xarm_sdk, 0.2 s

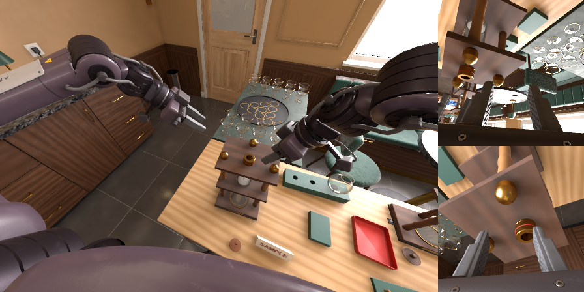R 416 -83 408, 21 36 -91, -86 52 0, 50. L 477 144 437, 20 -68 -71, 96 28 0, 40. Base. Head 11 49. Camera 130 16 744, 64 13 -76, 19 -98 0
right.set_servo_cartesian([416.3, -83.1, 407.8, 179.9, 24.6, -121.2])
right.set_gripper_position(386)
left.set_servo_cartesian([477.3, 144.4, 436.9, -180.0, 44.9, 106.4])
left.set_gripper_position(306)
base.move(0.0, 0.0, 0.0)
head.move(11.2, 48.9)

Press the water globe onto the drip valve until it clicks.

right.set_servo_cartesian([427.9, -134.5, 405.2, 179.9, 23.9, -123.2])
right.set_gripper_position(587)
left.set_servo_cartesian([479.3, 139.7, 443.1, -179.9, 44.9, 110.0])
base.move(0.0, -0.1, 0.0)
